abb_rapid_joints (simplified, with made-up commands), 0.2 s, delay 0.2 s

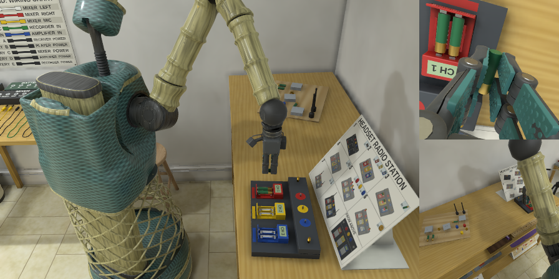R joints 156 17 -98 129 39 -45 -60, 59 -699 95, 1 1 -100, 93 36 1, 13. Torso joints 511. Base. Camera -880 -1000 901, 71 41 -57, 47 -88 -5
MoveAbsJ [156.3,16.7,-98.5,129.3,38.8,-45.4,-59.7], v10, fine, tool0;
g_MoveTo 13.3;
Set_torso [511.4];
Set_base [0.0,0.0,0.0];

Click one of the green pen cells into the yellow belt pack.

MoveAbsJ [155.2,26.7,-110.4,123.9,44.7,-49.9,-77.2], v300, fine, tool0;
g_MoveTo 8.0;
Set_torso [512.3];
Set_base [-0.1,0.0,0.0];
